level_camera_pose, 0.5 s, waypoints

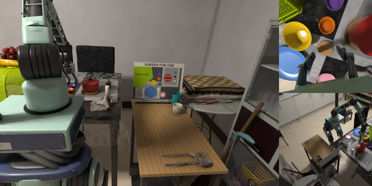R -445 442 977, 0 100 -1, 78 0 63, 88. Base. Camera 1248, 2 41 91, 100 -6 0
R389611494500600499578500563088 B500500500

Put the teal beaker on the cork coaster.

R412600488498600503582500557075
